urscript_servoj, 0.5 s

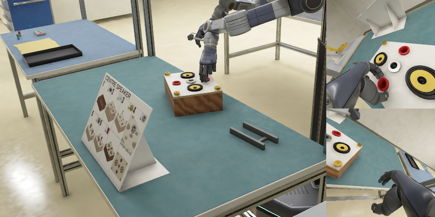R joints 66 55 -88 115 34 -77 40, 473 -215 1002, 0 0 -100, 100 4 0, 61, tips 15 9 124, 24 85 125, 6 84 126, -10 40 66, -21 39 59. L joints 7 76 -104 73 59 -103 145, 500 92 934, 0 0 -100, -26 -96 0, 43, tips 15 -18 124, 24 -76 126, 6 -76 125, -10 -40 66, -21 -39 59. Torso joints 671. Base. Camera 577 1866 1630, 7 -90 -43, -100 -4 -8
servoj([1.1566, 0.9565, -1.5289, 2.0033, 0.5964, -1.3430, 0.7005]) # right
rq_move(94) # right
set_thumb([0.015, 0.009, 0.124]) # right
set_index([0.024, 0.085, 0.125]) # right
set_middle([0.006, 0.084, 0.126]) # right
set_ring([-0.010, 0.040, 0.066]) # right
set_little([-0.021, 0.039, 0.059]) # right
servoj([0.1172, 1.3312, -1.8108, 1.2711, 1.0244, -1.8062, 2.5243]) # left
rq_move(140) # left
set_thumb([0.015, -0.018, 0.124]) # left
set_index([0.024, -0.076, 0.126]) # left
set_middle([0.006, -0.076, 0.125]) # left
set_ring([-0.010, -0.040, 0.066]) # left
set_little([-0.021, -0.039, 0.059]) # left
set_torso([0.671])
set_base([0.000, 0.000, 0.0000])

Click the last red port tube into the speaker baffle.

servoj([1.1548, 0.9568, -1.5282, 2.0005, 0.5969, -1.3422, 0.7001]) # right
rq_move(95) # right
set_thumb([0.015, 0.009, 0.125]) # right
set_little([-0.021, 0.039, 0.060]) # right
servoj([0.1166, 1.3293, -1.8128, 1.2672, 1.0233, -1.8038, 2.5222]) # left
rq_move(166) # left
set_thumb([0.015, -0.024, 0.125]) # left
set_index([0.024, -0.073, 0.126]) # left
set_middle([0.006, -0.072, 0.124]) # left
set_ring([-0.010, -0.040, 0.065]) # left
set_little([-0.021, -0.039, 0.060]) # left
set_base([0.000, 0.000, 0.0003])
